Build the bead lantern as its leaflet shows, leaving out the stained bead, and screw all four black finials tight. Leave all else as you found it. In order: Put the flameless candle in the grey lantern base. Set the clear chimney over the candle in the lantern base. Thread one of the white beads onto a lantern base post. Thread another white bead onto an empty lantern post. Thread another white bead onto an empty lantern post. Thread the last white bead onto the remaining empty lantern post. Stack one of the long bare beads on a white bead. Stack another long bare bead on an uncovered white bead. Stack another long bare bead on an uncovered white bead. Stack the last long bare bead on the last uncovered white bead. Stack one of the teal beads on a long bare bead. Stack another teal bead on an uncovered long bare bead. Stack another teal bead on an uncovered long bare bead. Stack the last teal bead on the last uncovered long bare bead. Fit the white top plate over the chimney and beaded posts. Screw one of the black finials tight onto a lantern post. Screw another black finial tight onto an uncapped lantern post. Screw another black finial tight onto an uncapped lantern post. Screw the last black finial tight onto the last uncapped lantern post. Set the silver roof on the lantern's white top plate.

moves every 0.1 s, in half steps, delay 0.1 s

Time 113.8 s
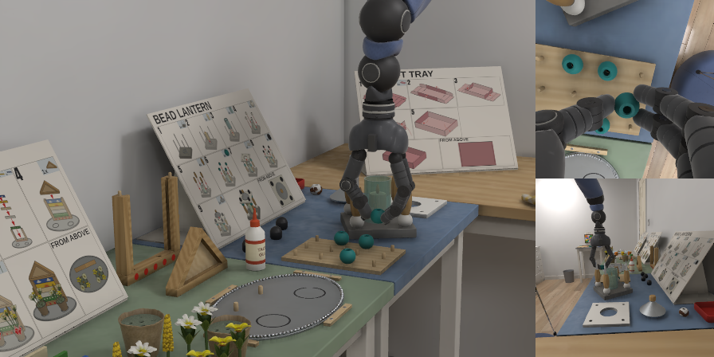C513 R547608663499600500593500463019t500478676i515519677m485521678e613462726

R485428574m500491497
R485428574502502500500m500490497e558500517
R483428576
R485432574
R487444562
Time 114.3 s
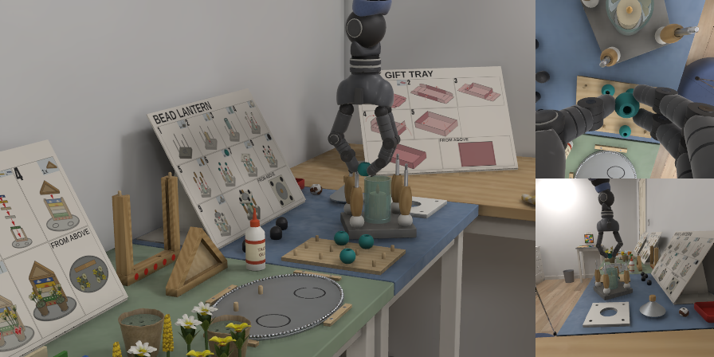C513 R542590683499600499593500462018t500479676i515519677m485520678e631461732

R491460546
R494478524
R500490508
hold
hold
